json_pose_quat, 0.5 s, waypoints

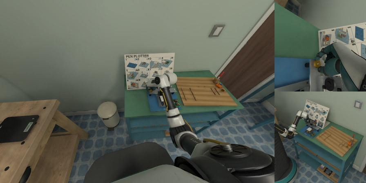R 541 -265 77, 20 -16 -97, 65 76 1, 2, tips 4 36 125, 27 61 127, 6 45 74, -10 41 66, -21 40 60. Base. Head -15 48. Camera 82 -24 655, 62 -17 -76, -26 -97 1
{"arm": {"position": [0.541, -0.265, 0.077], "rotation": [0.120, 0.343, 0.931, -0.041], "gripper": 0.002, "thumb": [0.004, 0.036, 0.125], "index": [0.027, 0.061, 0.127], "middle": [0.006, 0.045, 0.074], "ring": [-0.010, 0.041, 0.066], "little": [-0.021, 0.040, 0.060]}, "base": [0.000, 0.000, 0.000], "head": [-0.260, 0.837]}

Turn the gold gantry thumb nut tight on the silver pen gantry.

{"arm": {"position": [0.540, -0.265, 0.077], "rotation": [0.120, 0.343, 0.931, -0.042], "gripper": 0.000, "thumb": [0.011, 0.035, 0.124], "index": [0.022, 0.060, 0.125], "middle": [0.006, 0.044, 0.073], "little": [-0.022, 0.040, 0.060]}}
